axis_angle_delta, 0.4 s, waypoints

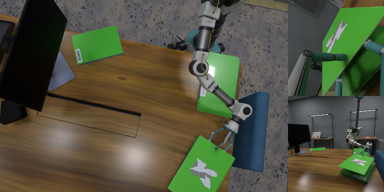R 832 -516 121, 51 -84 -20, -11 17 -98, 64, tips 0 23 183, 34 30 199, -35 30 199. Base. Camera 652 -909 1418, -22 11 -97, 41 91 1

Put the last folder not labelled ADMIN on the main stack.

position: -0.1 0.0 0.2; rotation: 0.21 0.23 0.95 0.5; gripper: 6.4; thumb: 0.0 1.5 -1.1; index: -0.1 -1.1 0.0; middle: 0.0 -1.1 0.0
base: 0.4 -0.1 0.4
